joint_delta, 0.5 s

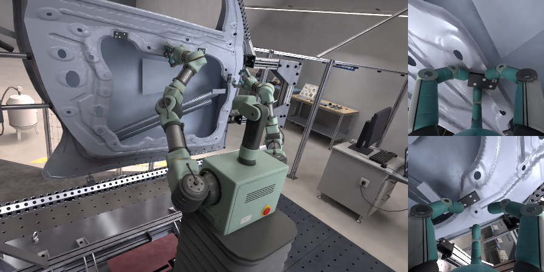R joints 76 54 -12 90 71 -73 88, 629 -503 1538, 100 0 7, -4 -87 50, 47, tips 0 -32 132, 27 15 132, -27 16 132. L joints 115 -10 -49 50 38 -86 63, 703 -57 1650, 100 -2 0, 1 12 -99, 34, tips 0 26 131, 19 -11 131, -25 -11 132. Torso joints 473. Base. Camera -467 632 1775, 70 -60 -38, -59 -79 15

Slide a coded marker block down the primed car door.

R499501501500501500500501t500500500i500500500m500500500 L470572484603562578328514t500507501i507496501m495496501 B500500500
